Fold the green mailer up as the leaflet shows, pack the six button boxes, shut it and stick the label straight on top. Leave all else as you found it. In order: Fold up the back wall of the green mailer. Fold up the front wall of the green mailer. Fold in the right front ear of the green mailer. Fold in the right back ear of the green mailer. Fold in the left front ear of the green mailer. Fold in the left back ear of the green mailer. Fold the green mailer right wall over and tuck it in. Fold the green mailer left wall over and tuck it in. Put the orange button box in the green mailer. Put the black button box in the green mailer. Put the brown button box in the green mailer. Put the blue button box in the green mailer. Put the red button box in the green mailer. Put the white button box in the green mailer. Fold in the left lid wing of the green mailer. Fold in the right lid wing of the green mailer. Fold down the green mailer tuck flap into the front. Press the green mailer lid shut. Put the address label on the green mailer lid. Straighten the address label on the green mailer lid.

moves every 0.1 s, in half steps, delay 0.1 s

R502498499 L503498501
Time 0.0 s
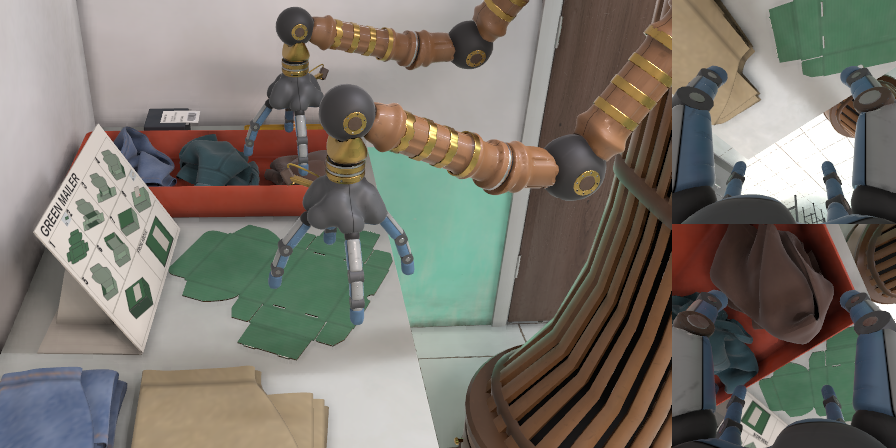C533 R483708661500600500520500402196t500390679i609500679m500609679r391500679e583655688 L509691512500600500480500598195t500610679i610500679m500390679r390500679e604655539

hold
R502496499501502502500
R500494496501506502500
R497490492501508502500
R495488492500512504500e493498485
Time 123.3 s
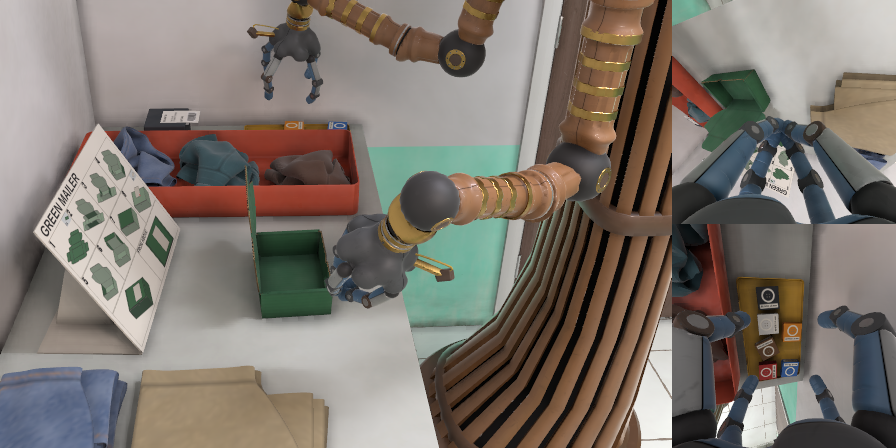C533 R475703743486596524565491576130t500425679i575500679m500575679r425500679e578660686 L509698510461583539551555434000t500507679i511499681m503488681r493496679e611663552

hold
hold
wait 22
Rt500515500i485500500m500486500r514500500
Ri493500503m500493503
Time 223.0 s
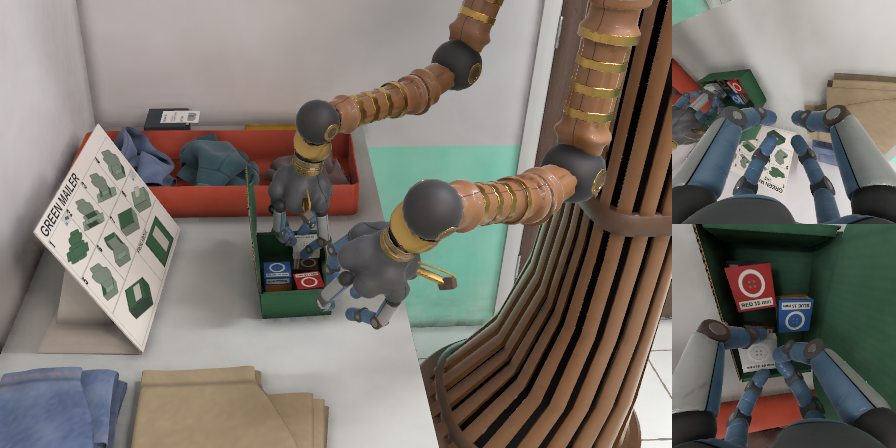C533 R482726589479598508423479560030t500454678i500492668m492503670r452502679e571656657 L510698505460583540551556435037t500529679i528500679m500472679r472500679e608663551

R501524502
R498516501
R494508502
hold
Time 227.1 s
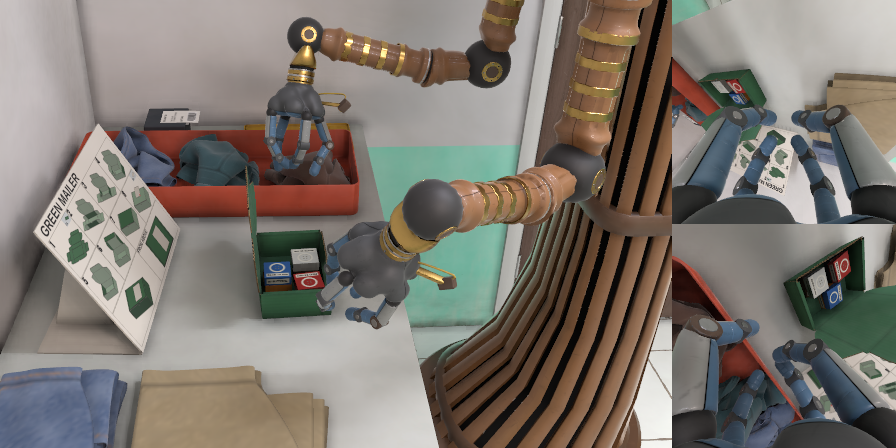C533 R480708637489588455412470463043t500440679i500492668m492503670r440500679e591662678 L510698505460583540551556435037t500529679i528500679m500472679r472500679e608663551

hold
hold
hold
hold
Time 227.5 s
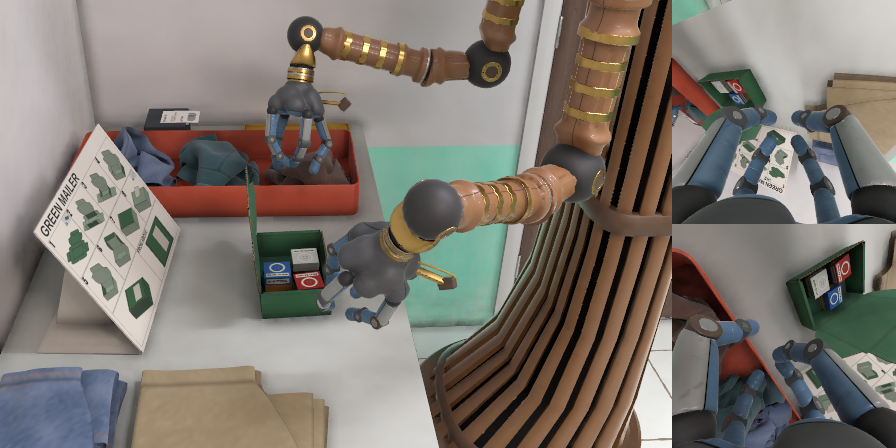C533 R480708638489588454413469462043t500440679i500492668m492503670r440500679e591662678 L510698505460583540551556435037t500529679i528500679m500472679r472500679e608663551

B494507502
B484518505
R507496496 B474529508
B469536510
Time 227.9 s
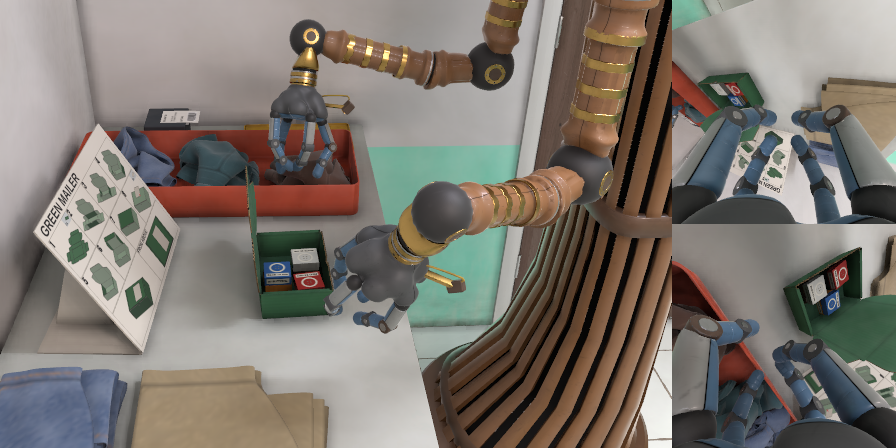C533 R483709635490588454413470462043t500440679i500492668m492503670r440500679e594662674 L513698503461583539552555435037t500529679i528500679m500472679r472500679e612663548

B468537510
B472532509
B480522506
B492509503
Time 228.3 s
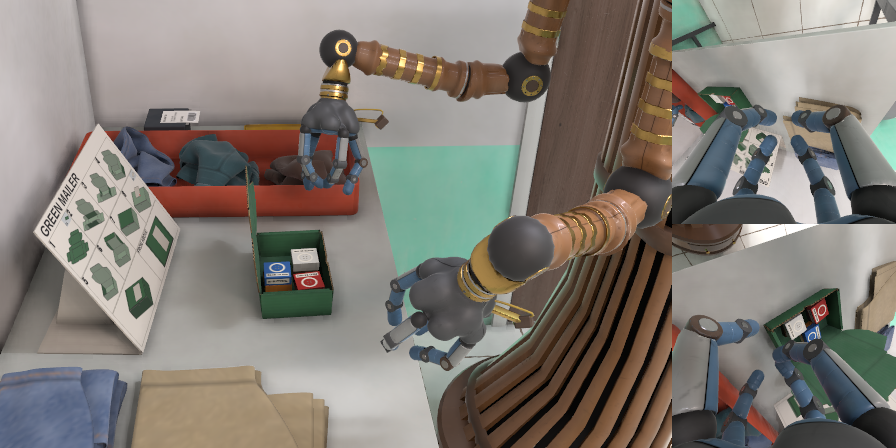C533 R501707612490588454414469459043t500440679i500492668m492503670r440500679e608662659 L535698481458582539554556437037t500529679i528500679m500472679r472500679e629663533

hold
hold
hold
R507494493500498500500 L510498494500500500500
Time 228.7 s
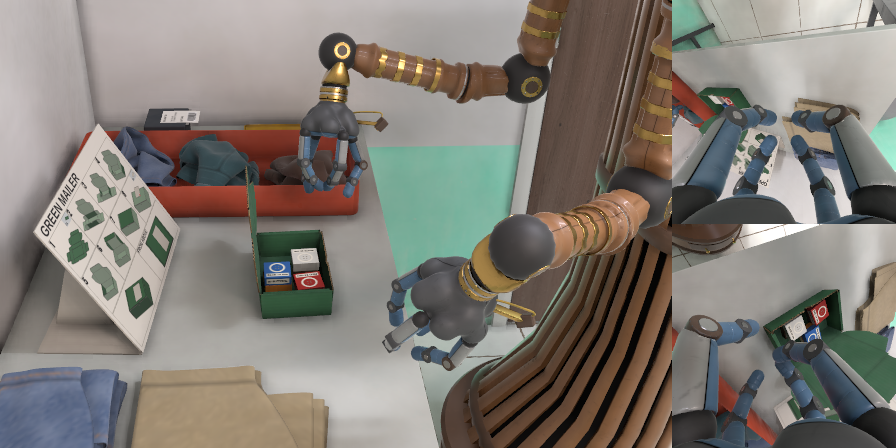C533 R499709613491588454414470459043t500440679i500492668m492503670r440500679e609662657 L534698482459583538554555437037t500529679i528500679m500472679r472500679e631663531

R510494494 L510498494
hold
hold
hold
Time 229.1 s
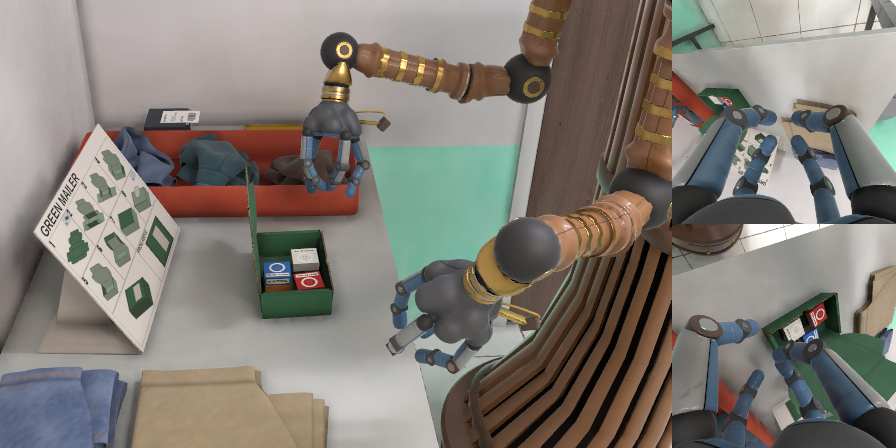C533 R501708612491588454414470458043t500440679i500492668m492503670r440500679e609662657 L536698481459583538554556437037t500529679i528500679m500472679r472500679e632663531

hold
R468482525497488502500t500502500i508508503m508505502r502500500 L471496536505498492500
R436464545493476507500t500508500i529508511m508526509r508500500 L441494567510496486500
R419458552493474507500t500512500r512500500 L426494578511494484500
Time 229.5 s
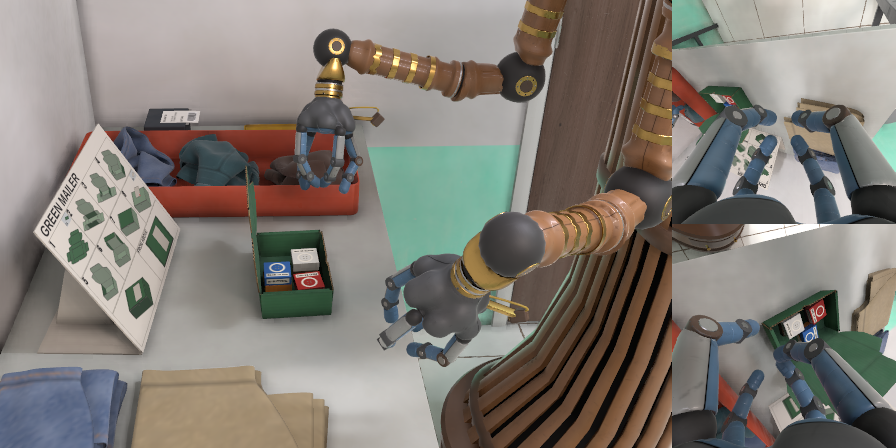C533 R496705615493587452418468453046t500441679i504494670m495506672r441500679e605662657 L531698486462583540557555439037t500529679i528500679m500472679r472500679e630663530

R419460545494476506500t500512500i520504507r512500500 L424494577511494484500
R417458534494480506500t500512500r512500500 L427492575509496485500
R414462522494482506500t500512500r512500500 L429490571509496485500
R415474500494486506500t500513500r512500500 L428488570509496485500
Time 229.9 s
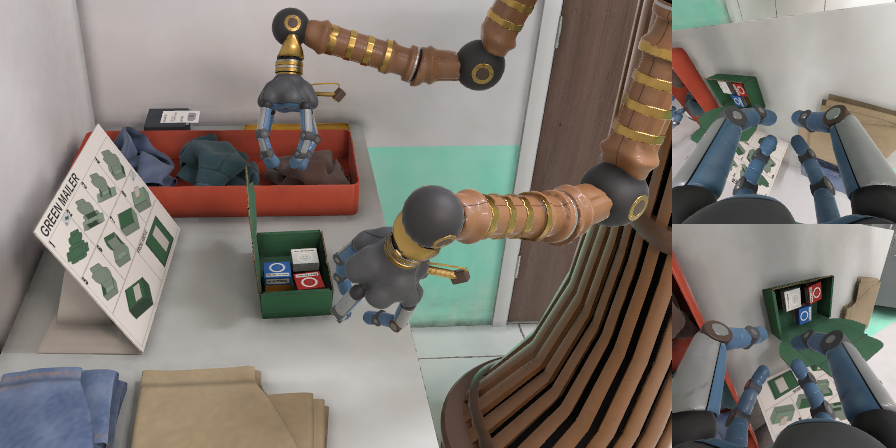C533 R477697624498584446429461442053t500456679i528500679m500528679r455500679e584656659 L513697503471584545566552446037t500529679i528500679m500472679r472500679e619661530

R420490480496492505500t500513500r512500500 L426488569509496485500
R447512470499496503500t500501500i499500500m500498500r502500500 L422488567509494487500
R476526470t500507496i489500495m500488495r511500495 L421488565507496488500
R498520482t500503500i501500500m499500500r503500500 L421488562507496488500
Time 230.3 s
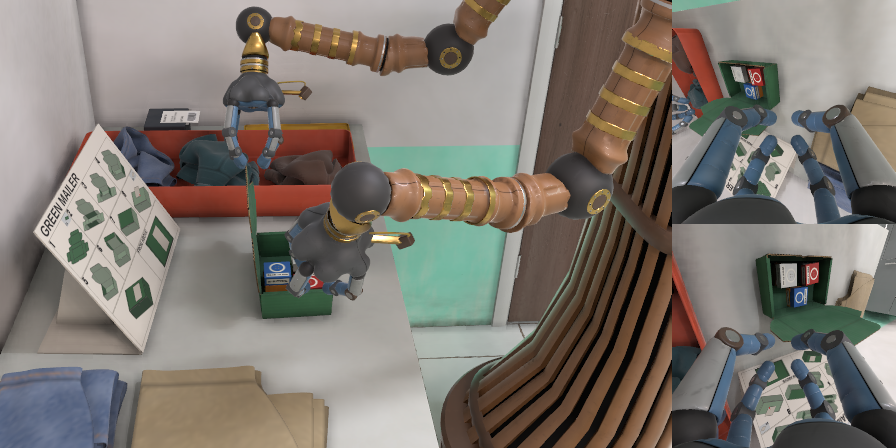C533 R462697619501583444434458438041t500467679i528500679m500528679r466500679e566648659 L496695519479584550574547452037t500529679i528500679m500472679r472500679e604658529

Rm500502501r504500501 L420488561507496488500
L419496559503496491500
Rt500503498i496500498m500496498r505500497 L422508557503498493500
Rt500500499i501500501m500501501r502500500 L446522546
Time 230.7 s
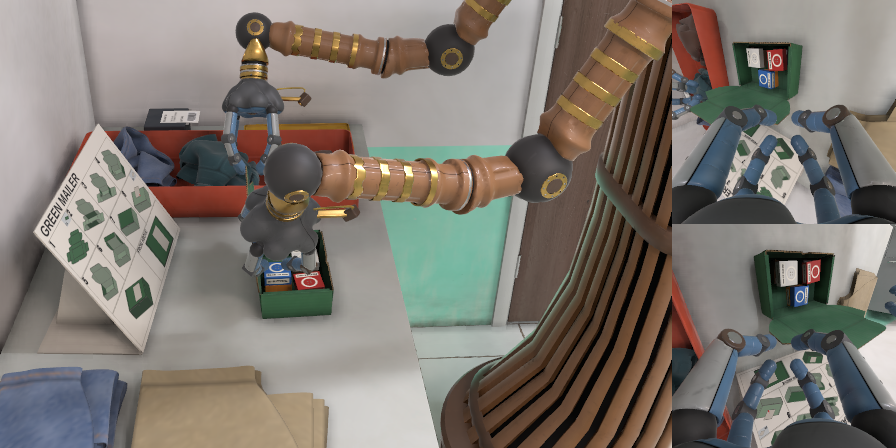C533 R462699618500583444434458438036t500471679i528500678m500527679r470500679e566648659 L477694532486583553579542455037t500529679i528500679m500472679r472500679e587650530

Rt500499500m500502500 L473528532501498502500
L491518515
hold
hold
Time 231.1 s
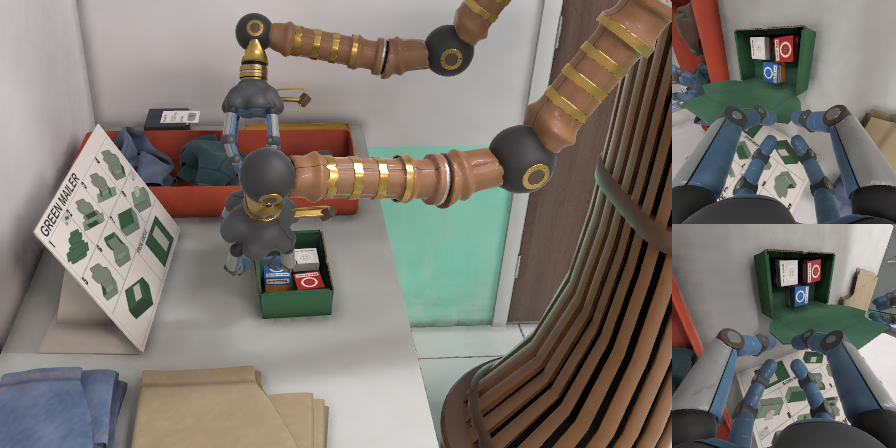C533 R462699618500583444433458438038t500471678i528500679m500528678r472500679e567648658 L471699538487583554580542456037t500529679i528500679m500472679r472500679e581647531

hold
R500498500 L503500501
hold
R502498499 L504500500
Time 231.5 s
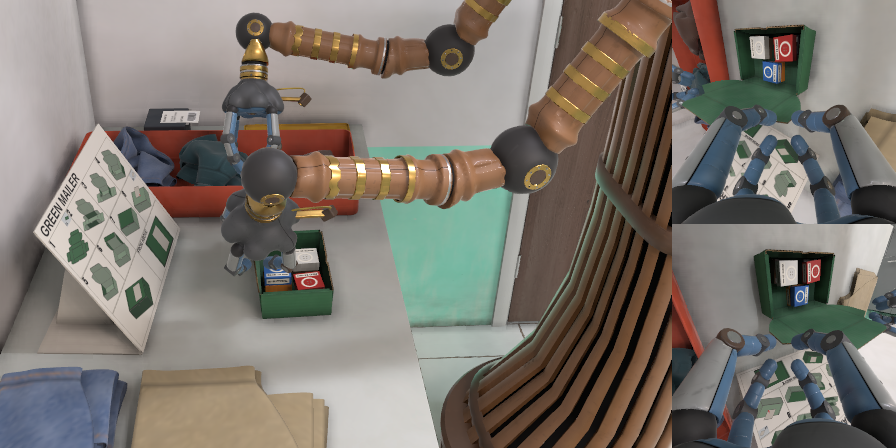C533 R462699618499583444433458438038t500471679i528500679m500529678r472500679e567648658 L471699538486583554580542456037t500529679i528500679m500472679r472500679e581647531

R502498496 L505500497
L505498497
hold
hold
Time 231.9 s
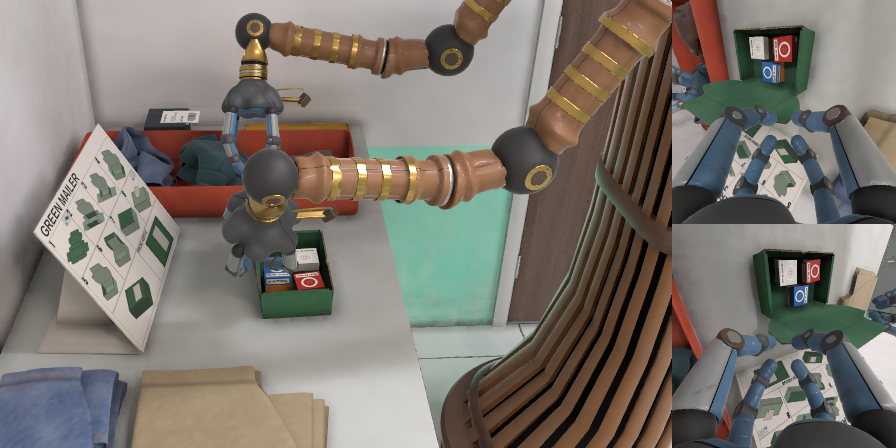C533 R461699617499583444433458438038t500471679i528500679m500529678r472500679e566648658 L471699538486583554580542456037t500529679i528500679m500472679r472500679e581648531

R503512491500508500500 L499514510
R507526481502514499500 L499528520
R511532476503516501500 L498532523
R509528477501518502500 L499528520
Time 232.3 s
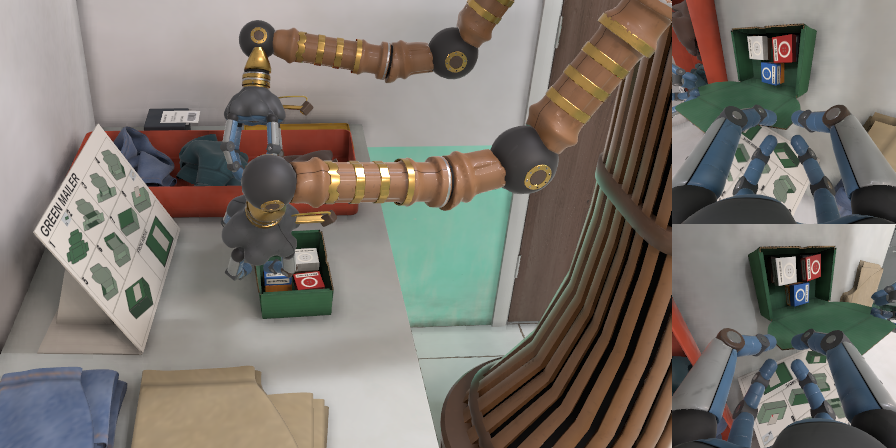C533 R462702615497583445430459442038t500471679i528500679m500529678r472500679e569649657 L471702540486583554580542456037t500529679i528500679m500472679r472500679e581648532

R508524483501514502500 L498522515
R506516487501510502500 L500516512
L500508507
R502500499
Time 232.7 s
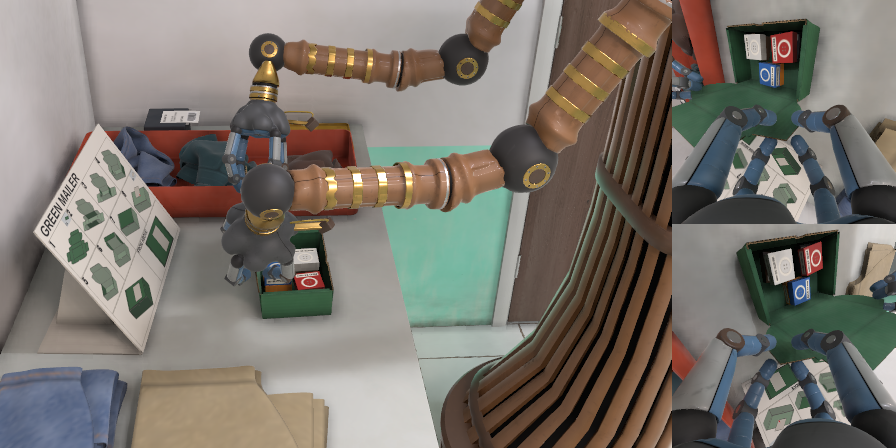C533 R463708611491584446424459449038t500471679i528500679m500529678r472500679e574652656 L470708543486583554580542456037t500529679i528500679m500472679r472500679e581648533

hold
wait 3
R504498500
L502496499
hold
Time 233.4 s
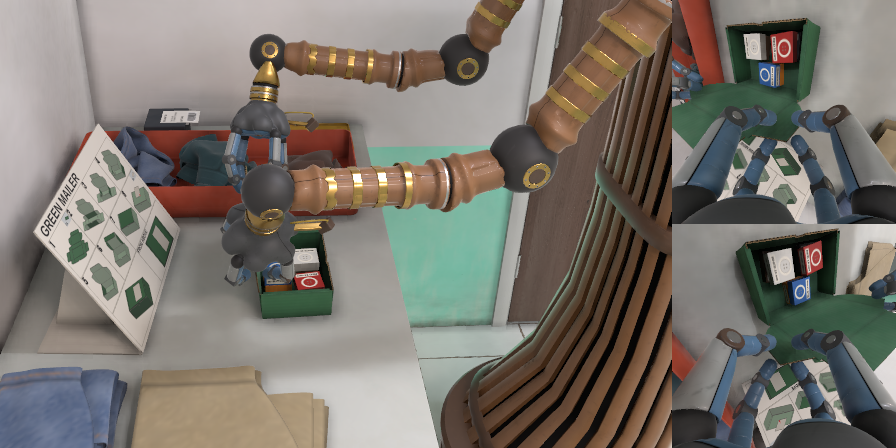C533 R463708611490584446424459449038t500471679i528500679m500529678r472500679e574652656 L470708544486583554580542456037t500529679i528500679m500472679r472500679e581648533

hold
L503498501
hold
Rt500504501i494500500m500496501r505500500 Lt500494500i495500500m500506500r505500500
R503498501
Rt500505500i494500500m500495500r506500500 Lt500494500i494500500r506500500
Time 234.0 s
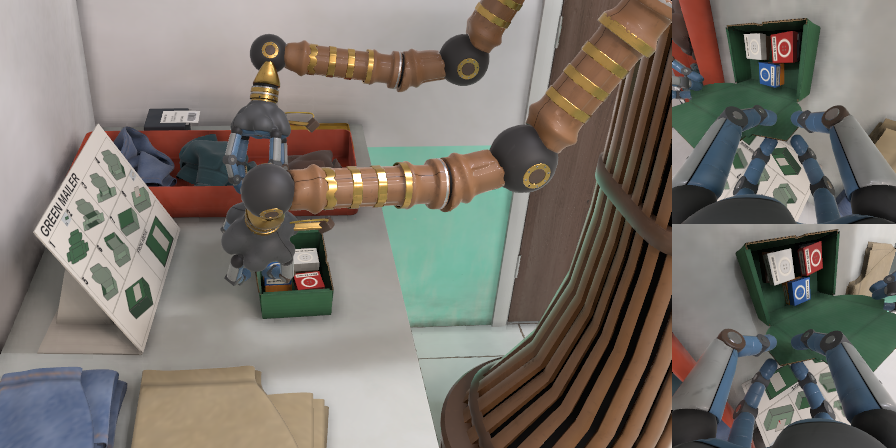C533 R463708611490584446424459449035t500473679i526500679m500528679r473500679e575652656 L470708543486583554580542456033t500526679i527500679m500474679r473500679e581648533

Rt500506499i494500499m500494499r506500499 Lt500494500i494500500m500506500r506500500
Rt500506500i494500500m500494500r506500500 Lt500494500i494500500m500506500r506500500
Rt500505500i494500500m500495500r506500500 Lt500494500i494500500m500506500r506500500
Rt500505500i494500500m500495500r505500500 Lt500494499i494500499m500507499r506500499
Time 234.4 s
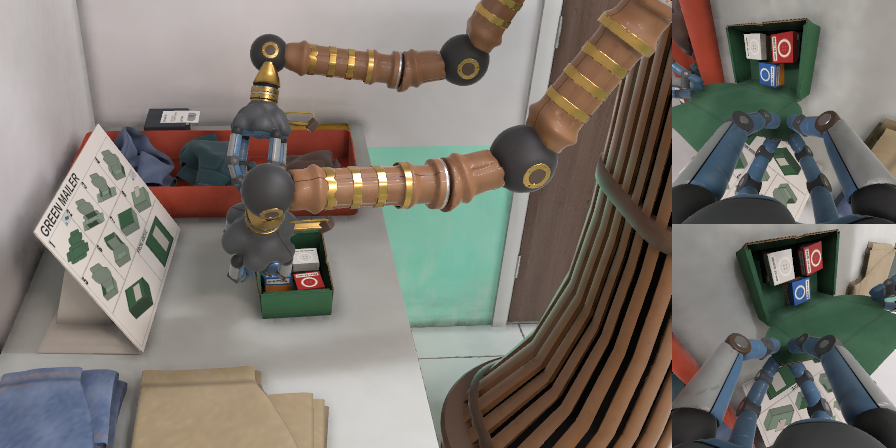C533 R463708611490584446424459449022t500480679i519500679m500521679r480500679e575652656 L470708543486583554580542456018t500518679i520500680m500480680r480500680e581648533

Rt500506500i494500500m500494500r506500500 Lt500494499i494500499m500506499r506500499
Rt500505500i494500500m500494500r506500500 Lt500495500i494500500m500506500r506500500
Rt500505500i494500500m500494500r506500500 Lt500501500i495500500m500501500r505500500
Rt500506500i498500499m500494500r501500499 Li494500499r500500499
